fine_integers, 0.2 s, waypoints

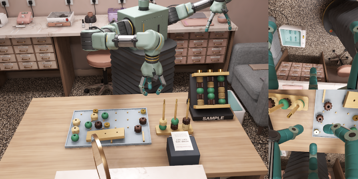R 497 -356 228, 0 0 -100, -88 -48 0, 45, tips 0 -31 146, 27 15 147, -26 15 146. L 351 286 339, 0 0 -100, 0 -100 0, 142, tips 0 82 147, 71 -41 147, -71 -41 147. Base. Camera 1208 -1007 859, -66 52 -54, 62 78 -2
49660,-35616,22843,26961,-16084,31,4520,0,-3062,14630,2676,1546,14663,-2625,1507,14629,35059,28609,33944,31400,0,-34,14210,0,8201,14656,7109,-4105,14653,-7108,-4104,14653,0,0,0

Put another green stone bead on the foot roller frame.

45113,-38523,20447,27611,-14966,33,4536,0,-3038,14621,2652,1525,14656,-2582,1509,14621,35063,28525,33966,31407,1,-17,14210,0,8202,14656,7110,-4105,14652,-7108,-4104,14653,0,2,5
